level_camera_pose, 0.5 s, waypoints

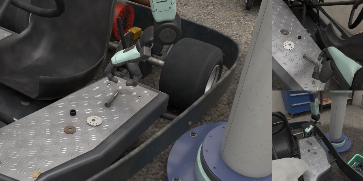R -21 638 819, -4 99 -9, -95 -1 32, 12, tips 18 27 106, 18 66 108, 6 44 75, -10 40 66, -21 39 60. Camera 926, 2 63 78, 100 -3 0
R495660455496599491405499532012t500500500i500500500m500500500r500500500l500500500

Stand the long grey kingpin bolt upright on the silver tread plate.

R490675459498600491406501534012
